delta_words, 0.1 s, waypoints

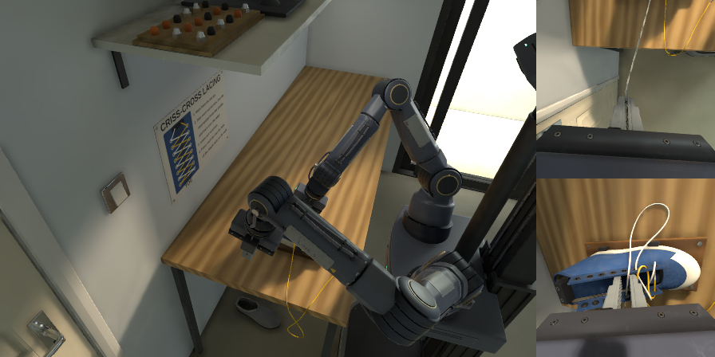R 112 908 867, -33 93 13, 87 36 -33, 13. L -45 685 524, -23 96 15, 89 27 -37, 2. Base. Camera 1047, 0 65 76, 100 0 0

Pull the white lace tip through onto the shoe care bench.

R right 0 tipaway 0 L left 32 up 58 near 75 tipnear 12 ccw 4 tipleft 8 open 1 B500500500
